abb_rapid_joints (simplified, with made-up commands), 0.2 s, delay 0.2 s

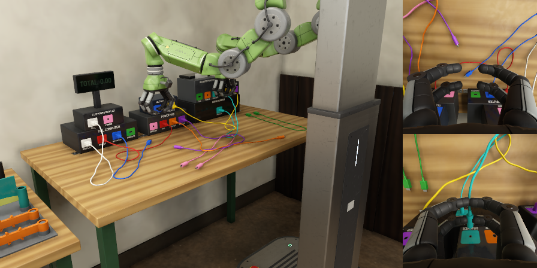R joints -15 1 51 42 39 -116 -37, 532 -76 120, 0 0 -100, 0 100 0, 0, tips 19 -5 130, 18 5 129, -18 10 130, -18 -11 130. L joints 29 -12 45 74 51 -137 -67, 425 385 145, 0 0 -100, -1 100 0, 27, tips 18 21 131, 18 -21 131, -18 -21 131, -18 21 131. Torso joints 841. Base. Camera -666 1097 477, 72 -62 -31, -65 -76 -2
T_ROB_R: MoveAbsJ [-14.8,1.4,51.0,42.1,38.8,-115.8,-36.7], v10, fine, tool0;
T_ROB_R: g_MoveTo 0.0;
T_ROB_R: Set_thumb [19.1,-5.2,130.4];
T_ROB_R: Set_index [18.4,5.3,129.2];
T_ROB_R: Set_middle [-18.4,10.1,130.3];
T_ROB_R: Set_ring [-18.4,-10.8,130.3];
T_ROB_L: MoveAbsJ [28.5,-11.7,44.9,74.0,51.3,-136.5,-66.6], v10, fine, tool0;
T_ROB_L: g_MoveTo 26.5;
T_ROB_L: Set_thumb [18.0,21.3,130.7];
T_ROB_L: Set_index [18.4,-21.2,130.6];
T_ROB_L: Set_middle [-18.4,-21.2,130.6];
T_ROB_L: Set_ring [-18.4,21.2,131.0];
Set_torso [841.1];
Set_base [0.0,0.0,0.0];

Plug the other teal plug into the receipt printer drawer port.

T_ROB_R: MoveAbsJ [-14.6,5.6,48.4,39.7,37.6,-114.5,-38.1], v100, fine, tool0;
T_ROB_R: Set_thumb [18.3,20.3,104.1];
T_ROB_R: Set_index [18.4,-30.4,90.9];
T_ROB_R: Set_middle [-18.4,-29.9,89.2];
T_ROB_R: Set_ring [-18.4,29.9,89.5];
T_ROB_L: MoveAbsJ [28.5,-11.8,45.0,74.1,51.3,-136.6,-66.6], v10, fine, tool0;
T_ROB_L: g_MoveTo 26.6;
T_ROB_L: Set_thumb [18.1,21.8,130.5];
T_ROB_L: Set_index [18.4,-21.2,130.5];
T_ROB_L: Set_middle [-18.4,-21.9,130.9];
T_ROB_L: Set_ring [-18.4,21.7,130.9];
Set_base [0.1,0.0,0.0];
